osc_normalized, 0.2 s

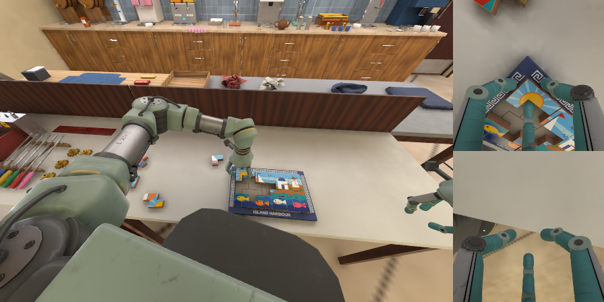R 431 -467 139, 0 0 -100, -3 -100 0, 44, tips 0 -30 146, 26 15 147, -26 15 146. L 473 89 29, 2 -1 -100, 100 -3 2, 43, tips 0 30 147, 25 -15 146, -26 -14 146. Base. Head 19 48. Camera 100 23 588, 63 22 -75, 32 -95 0

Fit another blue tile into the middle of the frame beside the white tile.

[0.000, 0.000, 0.000, 0.000, 0.000, 0.000, 0.38, 0.000, 0.000, 0.000, 0.000, 0.000, 0.000, 0.000, 0.000, 0.000, 0.000, -0.001, 0.009, 0.000, 0.000, 0.000, 0.36, 0.000, 0.000, 0.000, 0.000, 0.000, 0.000, 0.000, 0.000, 0.000, 0.000, 0.000, 0.000, 0.000, 0.000]
